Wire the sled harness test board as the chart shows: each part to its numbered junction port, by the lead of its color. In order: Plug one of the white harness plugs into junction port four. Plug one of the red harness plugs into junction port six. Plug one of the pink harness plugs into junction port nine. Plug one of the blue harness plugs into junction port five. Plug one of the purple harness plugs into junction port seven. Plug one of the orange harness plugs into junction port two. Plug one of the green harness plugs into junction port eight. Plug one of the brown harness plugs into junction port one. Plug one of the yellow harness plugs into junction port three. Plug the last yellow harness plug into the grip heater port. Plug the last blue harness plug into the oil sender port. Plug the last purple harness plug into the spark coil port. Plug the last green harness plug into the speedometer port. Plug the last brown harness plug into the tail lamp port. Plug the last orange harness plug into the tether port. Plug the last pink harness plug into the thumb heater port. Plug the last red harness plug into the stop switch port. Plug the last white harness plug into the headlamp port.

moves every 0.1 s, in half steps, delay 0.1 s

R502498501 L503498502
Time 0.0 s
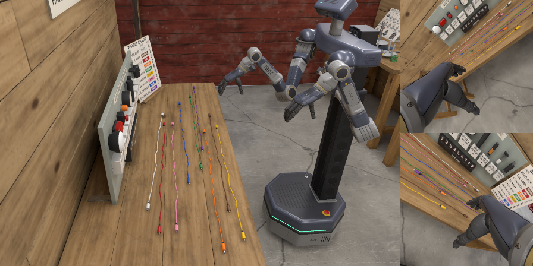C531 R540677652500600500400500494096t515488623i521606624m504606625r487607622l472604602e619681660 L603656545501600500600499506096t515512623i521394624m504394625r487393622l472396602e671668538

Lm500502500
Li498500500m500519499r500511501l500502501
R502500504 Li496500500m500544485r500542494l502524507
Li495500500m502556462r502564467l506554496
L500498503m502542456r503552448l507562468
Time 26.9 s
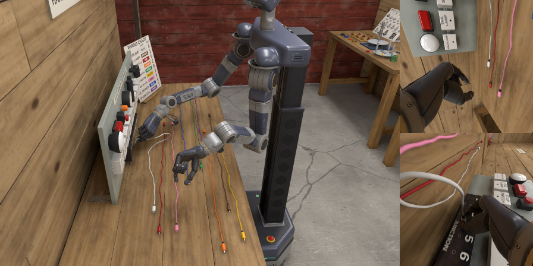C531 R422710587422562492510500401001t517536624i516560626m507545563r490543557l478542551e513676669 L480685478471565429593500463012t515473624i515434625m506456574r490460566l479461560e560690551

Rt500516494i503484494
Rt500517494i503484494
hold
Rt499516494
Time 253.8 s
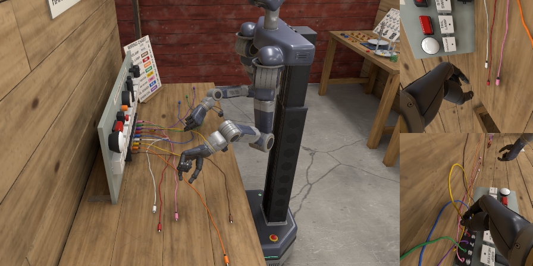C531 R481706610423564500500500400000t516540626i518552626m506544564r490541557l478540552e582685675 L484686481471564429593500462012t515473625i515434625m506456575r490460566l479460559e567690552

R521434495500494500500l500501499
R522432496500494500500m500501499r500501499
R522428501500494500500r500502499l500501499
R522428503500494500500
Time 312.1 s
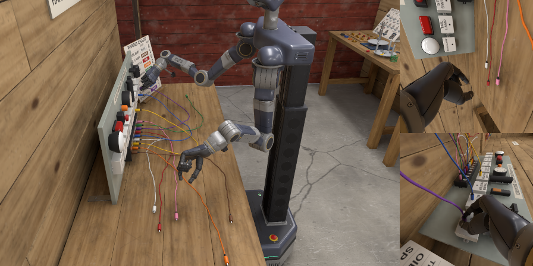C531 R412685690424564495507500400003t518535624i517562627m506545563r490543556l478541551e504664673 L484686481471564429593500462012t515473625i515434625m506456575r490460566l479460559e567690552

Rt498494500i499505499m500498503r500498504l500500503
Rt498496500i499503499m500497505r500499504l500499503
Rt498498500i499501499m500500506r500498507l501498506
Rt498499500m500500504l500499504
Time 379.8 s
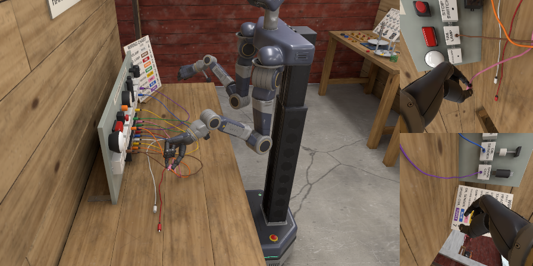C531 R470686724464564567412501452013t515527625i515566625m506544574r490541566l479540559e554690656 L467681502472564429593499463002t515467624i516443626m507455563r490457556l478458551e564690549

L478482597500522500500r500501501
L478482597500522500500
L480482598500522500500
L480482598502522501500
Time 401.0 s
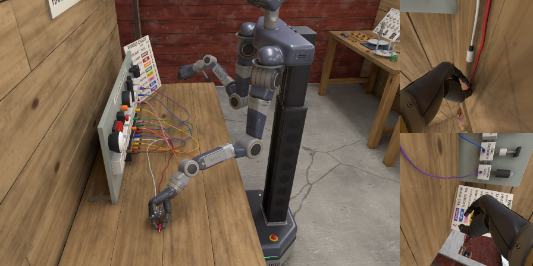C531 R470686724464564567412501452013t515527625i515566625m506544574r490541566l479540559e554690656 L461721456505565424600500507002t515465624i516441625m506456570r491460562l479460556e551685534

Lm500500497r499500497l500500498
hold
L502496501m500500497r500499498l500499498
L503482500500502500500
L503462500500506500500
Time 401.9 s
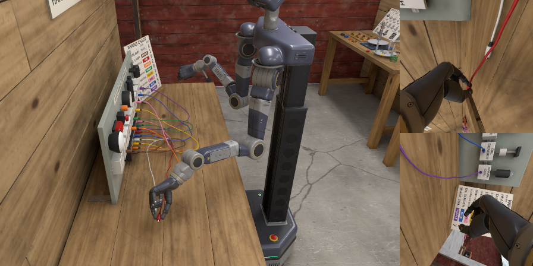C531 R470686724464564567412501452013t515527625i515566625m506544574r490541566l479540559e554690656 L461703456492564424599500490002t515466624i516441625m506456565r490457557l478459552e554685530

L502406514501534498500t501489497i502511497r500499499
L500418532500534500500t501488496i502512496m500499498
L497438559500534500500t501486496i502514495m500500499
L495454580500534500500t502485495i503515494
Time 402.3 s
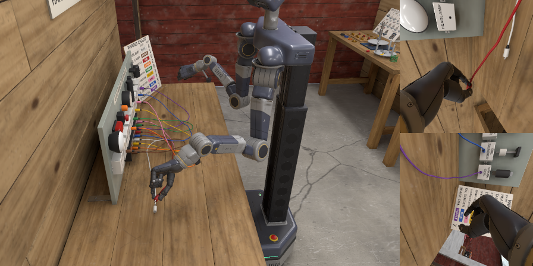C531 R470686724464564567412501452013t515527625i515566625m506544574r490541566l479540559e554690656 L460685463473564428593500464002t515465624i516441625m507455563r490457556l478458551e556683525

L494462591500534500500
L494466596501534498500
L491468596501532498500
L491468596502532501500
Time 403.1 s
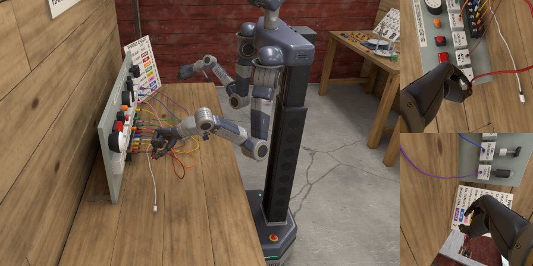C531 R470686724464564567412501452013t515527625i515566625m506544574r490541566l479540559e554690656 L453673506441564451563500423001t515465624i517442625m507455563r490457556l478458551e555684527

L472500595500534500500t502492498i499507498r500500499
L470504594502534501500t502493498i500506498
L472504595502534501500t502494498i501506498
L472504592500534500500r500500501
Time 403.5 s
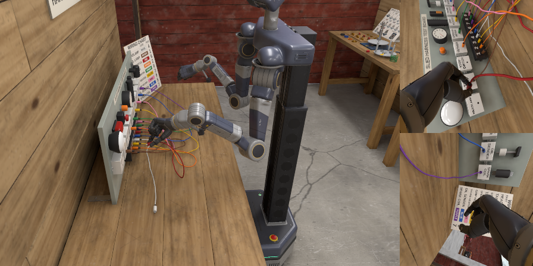C531 R470686724464564567412501452013t515527625i515566625m506544574r490541566l479540559e553690656 L447673528430564468541500409002t515465624i516441626m507455563r490457556l478458551e552683526

L468504587500532500500m500500501
L462506578502532501500l500500501
L457512558502532501500
L452514537500528500500t501492498i501508498
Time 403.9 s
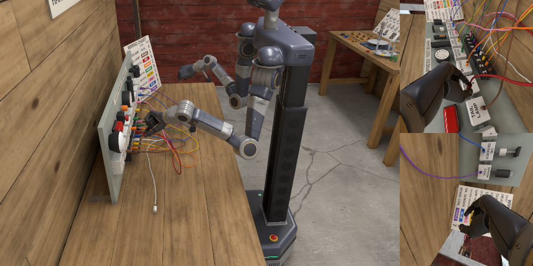C531 R470686724464564567412501452013t515527625i515566625m506544574r490541566l479540559e553690656 L438676546425565486518500402002t516465624i516441625m507455564r490457557l478458552e543679523

L455512522500520500500t501490497i501510497m500500499r500500499l501500500
L465512512502512501500t502488496i502511496
L481506506t501490497i501510497l500500499
L493500503t501494498i501506498
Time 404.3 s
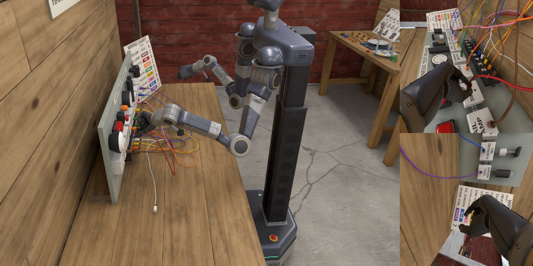C531 R469686724464564567412501452013t515527625i515566625m506544574r490541566l479540559e553690656 L429678550424565494507500400002t516465624i516441625m507455563r490457556l478458551e536675521

hold
Lm500500501l501500501
Lt501493498r500500501
hold
hold
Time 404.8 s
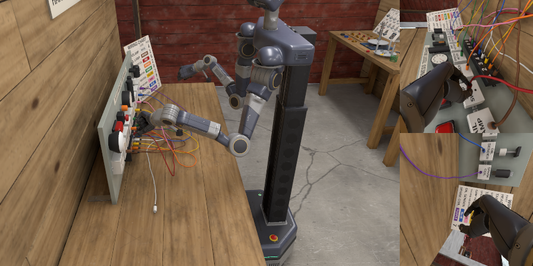C531 R470686724464564567412501452013t515527625i515566625m506544574r490541566l479540559e553690656 L429678550424564494508500400002t515466624i516441625m507455564r490457557l478458552e536675521

hold
L498510499500502497500
L494522498499502494500
L494526498501502496500
L494524498501502496500
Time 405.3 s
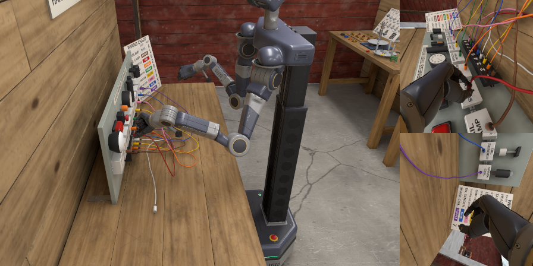C531 R470686724464564567412501452013t515527625i515566625m506544574r490541566l479540559e553690656 L428682549425566495507500400002t515466624i516441625m507455564r490457557l478458552e535675521

L494514498
L493506500
L494500501
L497498500
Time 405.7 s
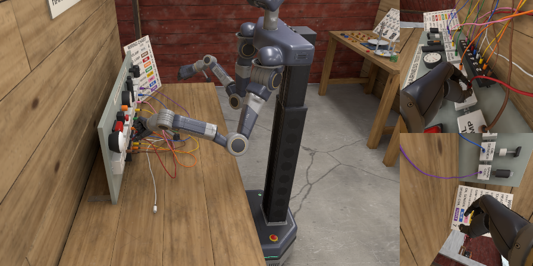C531 R470686724464564567412501452013t515527625i515566625m506544574r490541566l479540559e553690656 L426685549427568496506500400002t515466624i516441625m507455564r490457557l478458552e534674521

L498498499
L497498498
L496498499
L496498499
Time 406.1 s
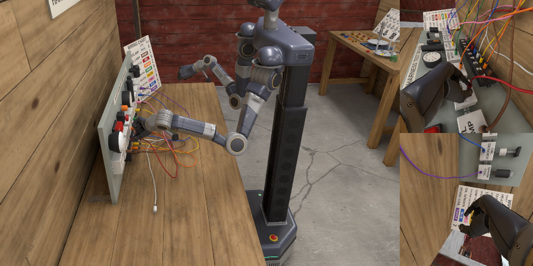C531 R470686724464564567412501452013t515527625i515566625m506544574r490541566l479540559e553690656 L425685549426568496506500400002t515466624i516441625m507455564r490457557l478458552e533673521

L494498498
L492496497t501492498i501507498
L492496497t500491497i501509497r500500499
Lt500489497i501510497m500500499l500500499
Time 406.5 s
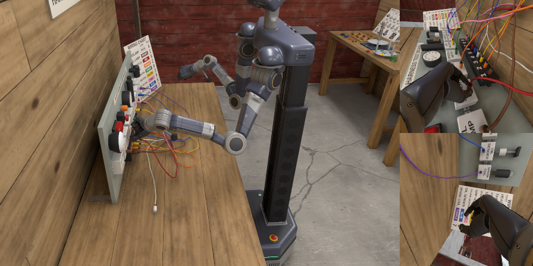C531 R470686724464564567412501452013t515527625i515566625m506544574r490541566l479540559e553690656 L424685549427568496506500400002t516465624i516441625m507455564r490457557l478458552e532673521

Lt500488496i502512496
Lt500486495i502513495
Lt500485495i503515494
hold
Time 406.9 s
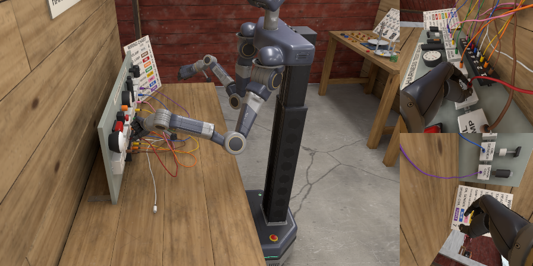C531 R470686724464564567412501452013t515527625i515566625m506544574r490541566l479540559e553690656 L424684549427568496506500400001t516464624i516441625m507455563r490457556l478458551e532672521

hold
hold
L500500500
L502500501t500489496i501511496
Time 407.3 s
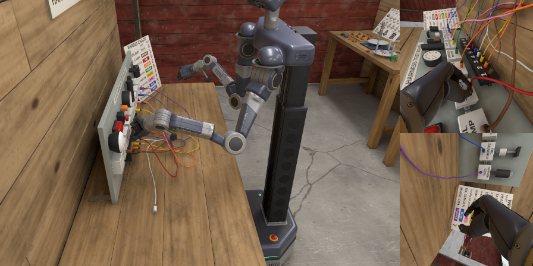C531 R470686724464564567412501452013t515527625i515566625m506544574r490541566l479540559e553690656 L424684549427568496506500400001t516465624i517442625m507455563r490457556l478458551e532673521

Lt500496499i500504499
L503498500t500501500i500499500
Lt500502500i500498500
Lt500502500i500498500
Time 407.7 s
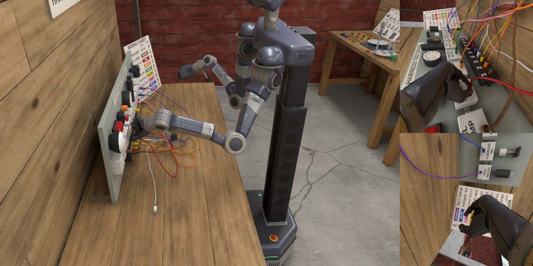C531 R470686724464564567412501452013t515527625i515566625m506544574r490541566l479540559e553690656 L424685549427568496506500400003t516466624i517440625m507455563r490457556l478458551e532673521

hold
Lt500501500m500501503r500501502l500501502
Lt499502500i499498500m500502504r500503504l500501503
Lm500501508r500502506l501502506
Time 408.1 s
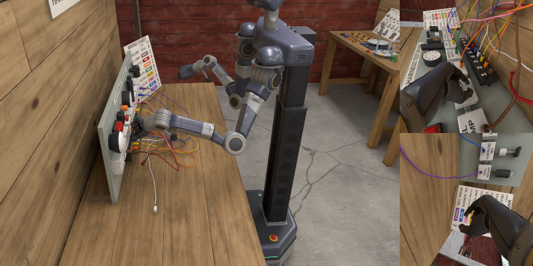C531 R470686724464564567412501452013t515527625i515566625m506544574r490541566l479540559e553690656 L424684549426568496506500400005t516468624i516439625m507456564r490458557l478459552e532673521

Lr500501503
Lr500500502l500500503
Lm499500502r500500502l500500502
Lm499500502l500500502
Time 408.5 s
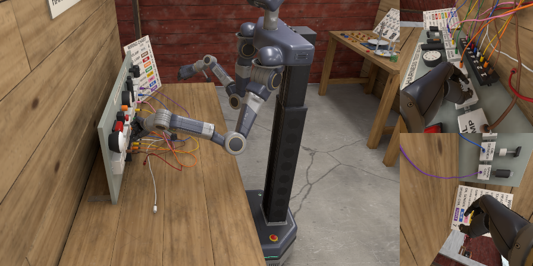C531 R470686724464564567412501452013t515527625i515566625m506544574r490541566l479540559e553690656 L424684549426568496506500400007t515469624i516437625m507456571r490460562l478460557e532673521

L509496501500502500500t500504501i500497500m500500502r500500502l501501502
L528490498500510500500m500500502r500500502e512500489
L547486492500518503500m500500502r500500502e523502485
L560484484500524503500t500501500i499499500r500500502
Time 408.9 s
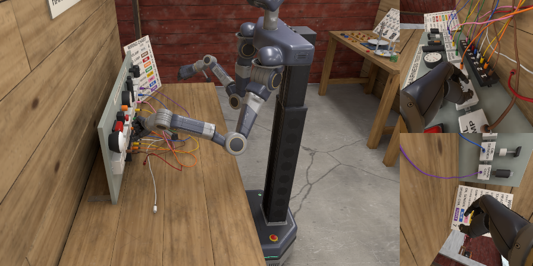C531 R469686724464564567412501452013t515527625i515566625m506544574r490541566l479540559e554690656 L428683549426567499501500400011t515472625i516435625m506457573r490460565l479461559e535673519

L562488478502528501500
L559494465502530501500
L556498456499528502500
L555500450499528502500
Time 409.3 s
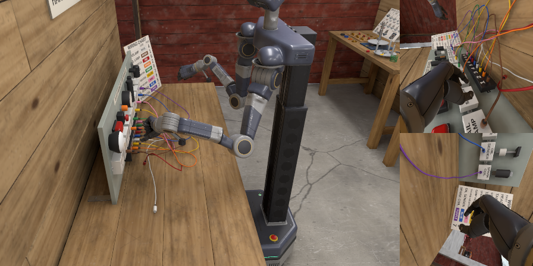C531 R470686724464564567412501452013t515527625i515566625m506544574r490541566l479540559e554690656 L441681543426566515480500402012t515473625i515434625m506457574r490460566l479461559e540674516

L552504446502530501500
L549508449502530501500
L541512456500526500500
L530516465500522500500
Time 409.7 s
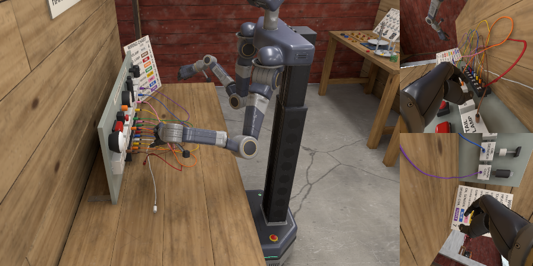C531 R470686724464564567412501452013t515527625i515566625m506544574r490541566l479540559e554690656 L452682532430564531460500409012t515473625i515434625m506457574r490460566l479461559e542671511

L520514475500518500500
L509508487500510500500
L505504496498504499500
hold
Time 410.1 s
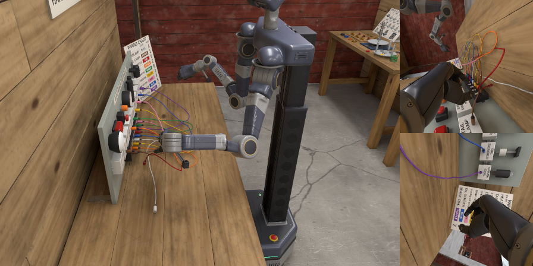C531 R470686724464564567412501452013t515527625i515566625m506544574r490541566l479540559e554690656 L455685528434564539450501413012t515473625i515434625m506457574r490460566l479461559e541669510

L503498500499502502500
hold
L502498501500500500500
hold
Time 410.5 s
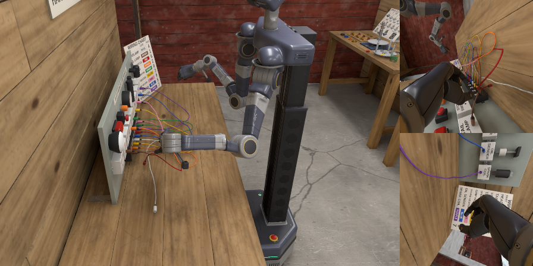C531 R470686724464564567412501452013t515527625i515566625m506544574r490541566l479540559e554690656 L455685528434564539449500414012t515473625i515434625m506457574r490460566l479461559e541669510

hold
L502514501
L500530500
L500534500
L502528501
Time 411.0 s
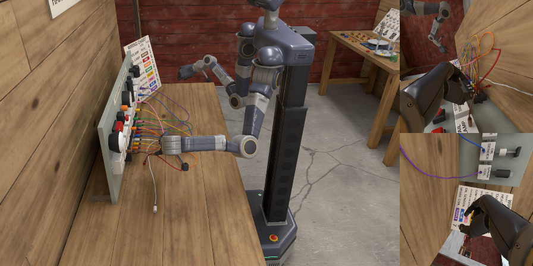C531 R470686724464564567412501452013t515527625i515566625m506544574r490541566l479540559e554690656 L455690528434564539449500414012t515473625i515434625m506457574r490460566l479461559e542670511

L502522501
L502516501
L502508501
hold
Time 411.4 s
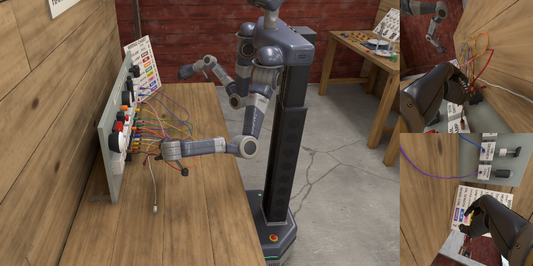C531 R470686724464564567412501452013t515527625i515566625m506544574r490541566l479540559e554690656 L455694528434564539449500414012t515473625i515434625m506457574r490460566l479461559e542671511

hold
Lt500495500i500504500
Lt500494500i500505500
hold
Lt500495500i501505500
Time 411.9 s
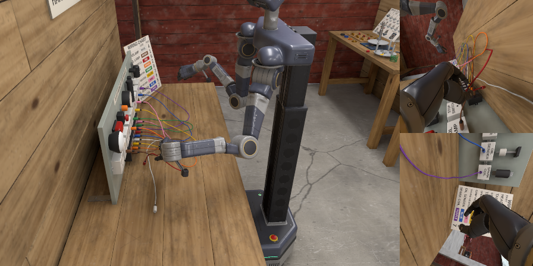C531 R470686724464564567412501452013t515527625i515566625m506544574r490541566l479540559e554690656 L455694528434564539449500414006t515468625i515438625m506457574r490460566l479461559e542671511

Lt500495500i501505500
Lt500495500i501505500
Lt499495500i500505500
Lt499495500i500505500
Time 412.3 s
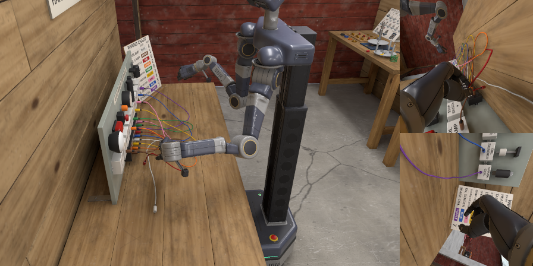C531 R470686724464564567412501452013t515527625i515566625m506544574r490541566l479540559e554690656 L455694528434564539449500414000t515463625i516443626m506457574r490460566l479461559e542671511

Lt500495500i501505500
Lt500493499i501506499
Lt500492499i501507498
Li501506499
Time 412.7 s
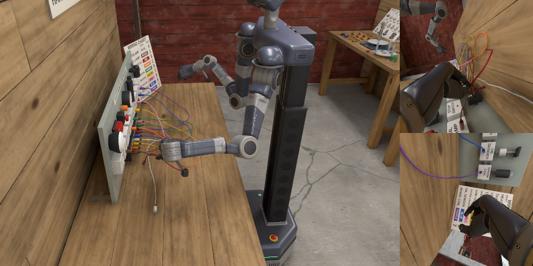C531 R470686724464564567412501452013t515527625i515566625m506544574r490541566l479540559e554690656 L455694528434564539449500414000t515461626i516445626m506457574r490460566l479461559e542671511

Lt500492497i501508498m500500499r500500499
Lt501488496i502513496m500500497r500500497l500500498
Lt501484494i502515495
Lm500500497r500500497l501500497
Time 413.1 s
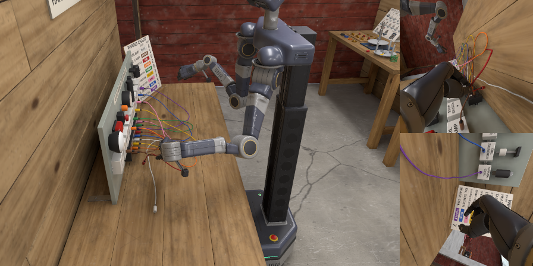C531 R470686724464564567412501452013t515527625i515566625m506544574r490541566l479540559e554690656 L455694528434564539449500414000t515462626i516447626m506457573r490460564l479461558e542671511

Lm500500497r500500497
Lm500500497r500500497l501499497
Lm500500497r500500497
Lm500500497r500500497l500500498
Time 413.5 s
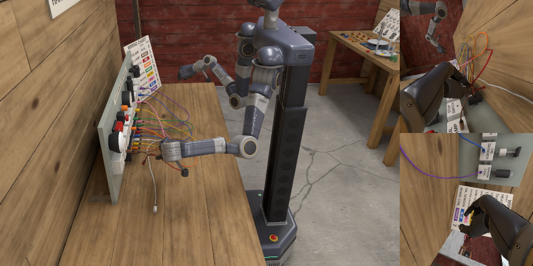C531 R470686724464564567412501452013t515527625i515566625m506544574r490541566l479540559e554690656 L455694528434564539449500414000t515462626i516447626m506456569r490460561l479460555e542671511

Lm500500497l500500498
L503496502m500500497r500499497l500500498
L508480503500496500500m500500497e509500494
L509464504500492500500l500499499
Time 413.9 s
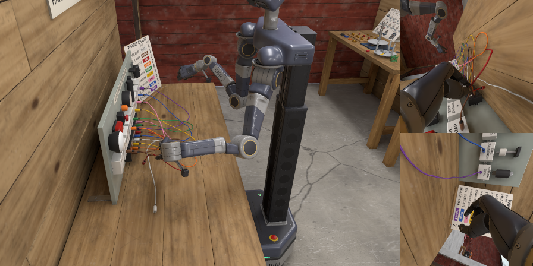C531 R470686724464564567412501452013t515527625i515566625m506544574r490541566l479540559e554690656 L455694528434564539449500414000t515462626i516447626m506456565r491460558l479460553e543671511

L511454505500490500500m500499498r499499499l500499499
L514448508500490500500
L517446507500490500500m500499499r499499499l500499499
L519448508500490500500r500498499
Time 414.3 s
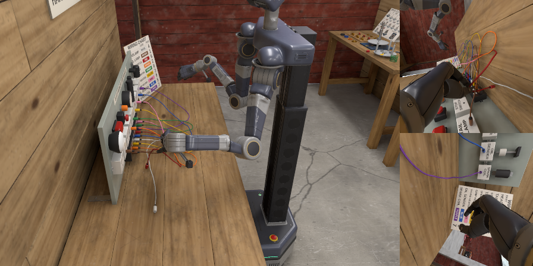C531 R470686724464564567412501452013t515527625i515566625m506544574r490541566l479540559e553690656 L457683529431565533456500410000t515462626i516447626m506455563r490459557l479459552e546672511

L523452509502490501500
L529456511502490501500
L535460513500490500500
L540462513500490500500
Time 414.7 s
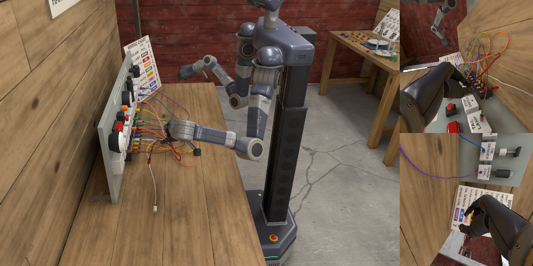C531 R470686724464564567412501452013t515527625i515566625m506544574r490541566l479540559e553690656 L463673531429564528463500407000t515462626i516447626m506455563r490457556l478458551e549675513

L542466513500490500500e525510506
L544470511500490500500
L546482511500490500500
L552494510500490500500
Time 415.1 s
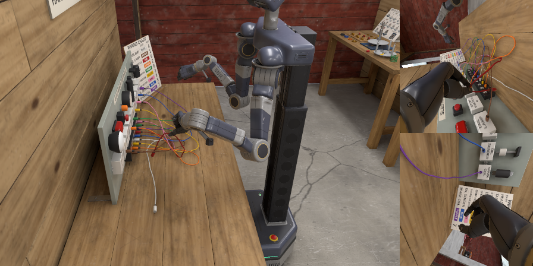C531 R470686724464564567412501452013t515527625i515566625m506544574r490541566l479540559e553690656 L472666533427564522471499404000t515462626i516448626m506455563r490457556l478458551e555678515

L553500508502490501500
L554504506502490501500e541520532
L547506506500492500500e543512523
L538506505501494498500e535508517
